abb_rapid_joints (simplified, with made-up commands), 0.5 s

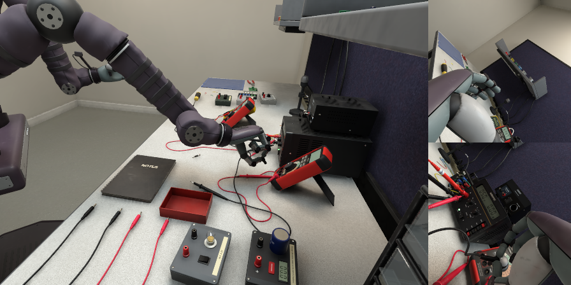R joints 3 51 -26 84 1 -32 -22, 784 -519 842, 49 -42 -76, 85 3 53, 0, tips 16 30 122, 17 52 123, 7 36 66, -9 36 58, -23 35 53. L joints -52 46 -41 139 5 -87 100, 594 59 1030, 61 -78 12, -78 -62 -6, 114, tips 15 24 137, 21 -109 141, 4 -109 141, -13 -110 136, -28 -111 118. Torso joints 458. Camera 325 -910 1206, 51 72 -47, 83 -56 3
T_ROB_R: MoveAbsJ [3.1,51.0,-25.9,84.1,0.6,-32.0,-22.3], v10, fine, tool0;
T_ROB_R: g_MoveTo 0.0;
T_ROB_R: Set_thumb [16.2,30.4,121.7];
T_ROB_R: Set_index [17.4,51.6,122.8];
T_ROB_R: Set_middle [7.0,36.5,66.1];
T_ROB_R: Set_ring [-9.1,36.0,57.8];
T_ROB_R: Set_little [-22.9,34.8,52.5];
T_ROB_L: MoveAbsJ [-52.1,45.8,-40.8,139.2,5.3,-87.0,99.6], v10, fine, tool0;
T_ROB_L: g_MoveTo 114.2;
T_ROB_L: Set_thumb [15.0,24.4,137.4];
T_ROB_L: Set_index [21.1,-109.3,140.6];
T_ROB_L: Set_middle [4.0,-109.3,140.5];
T_ROB_L: Set_ring [-12.6,-110.0,135.9];
T_ROB_L: Set_little [-28.0,-111.1,118.1];
Set_torso [458.1];

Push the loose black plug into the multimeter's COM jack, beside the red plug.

T_ROB_R: MoveAbsJ [1.6,62.1,-30.4,73.5,22.8,-40.8,-28.6], v100, fine, tool0;
T_ROB_R: Set_thumb [18.5,52.1,111.0];
T_ROB_R: Set_index [21.1,30.8,108.9];
T_ROB_R: Set_middle [7.0,36.5,66.0];
T_ROB_R: Set_little [-22.9,34.4,52.6];
T_ROB_L: MoveAbsJ [-52.1,45.8,-40.8,139.2,5.2,-87.1,99.7], v10, fine, tool0;
